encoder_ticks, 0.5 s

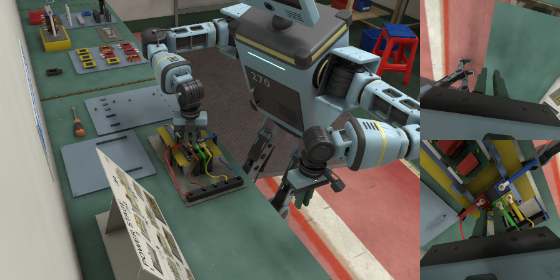R joints 113 23 -97 106 87 -83 -149, 443 -57 100, 0 0 -100, -78 63 0, 14. L joints 124 79 -102 120 -90 87 -65, 400 393 144, 1 0 -100, 96 -28 1, 15. Torso joints 431. Base. Camera 1088 751 911, -53 -59 -61, -76 65 3
3332,2314,945,3252,3036,1105,357,14,3463,2947,884,3419,1030,3036,1306,15,431,0,0,2048

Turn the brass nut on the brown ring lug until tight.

3318,2313,956,3251,3024,1093,975,0,3461,2947,883,3419,1028,3034,1306,15,431,0,0,2048
